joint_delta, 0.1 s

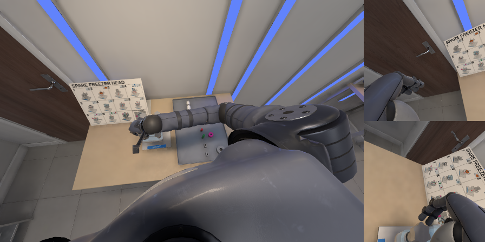R joints 35 22 -72 114 15 -74 42, 405 41 201, 3 -1 -100, 79 61 1, 39, tips 14 20 124, 24 74 125, 6 74 126, -10 40 66, -22 40 59. L joints 15 70 29 118 75 -103 18, 415 449 536, 0 0 -100, -100 0 0, 96, tips 15 12 123, 21 -106 124, 4 -106 125, -13 -107 122, -28 -104 102. Torso joints 900. Base. Head -29 62. Camera 106 -31 791, 41 -22 -89, -48 -88 0

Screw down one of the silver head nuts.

R510498509517513477498501t500500500i500500500m501500500r500500500l501499501 B500500500
